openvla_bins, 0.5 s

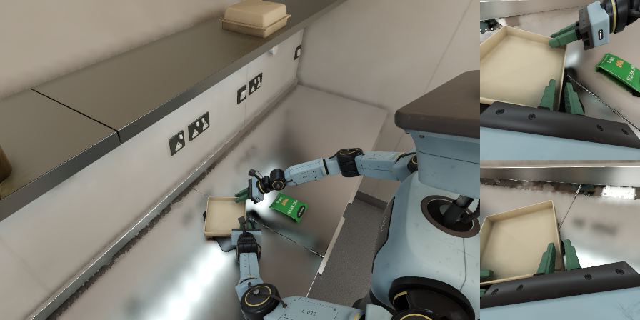R -10 171 1261, -81 43 40, 1 -67 74, 19. L 23 271 1152, -2 -20 98, 100 2 2, 19. Camera 1917, 3 -75 -66

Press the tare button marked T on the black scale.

131 112 115 128 128 128 43 136 114 90 105 126 127 30
